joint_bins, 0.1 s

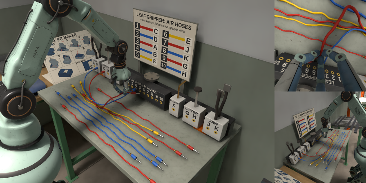R joints 3 22 110 -3 37 -80, 469 -33 111, 8 -4 -100, 19 98 -2, 5, tips 0 -9 148, 9 6 147, -9 7 148. Torso joints 290. Base. Camera -171 -789 752, 59 60 -54, 71 -70 0

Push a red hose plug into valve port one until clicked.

132 132 123 130 130 142 0 128 128 128 128 128 128 128 128 128 128 128 128 128
